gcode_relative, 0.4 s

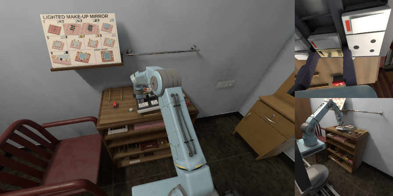R 658 107 869, -2 0 -100, -100 0 2, 48. Base. Head -11 40. Camera 23 167 1437, 76 -14 -64, -19 -98 0

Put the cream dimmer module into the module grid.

G91 G1 X10.5 Y79.1 Z-0.9 A0.0 B0.1 C-0.1 S52.6
M100 (base) 0.0 0.3 0.1
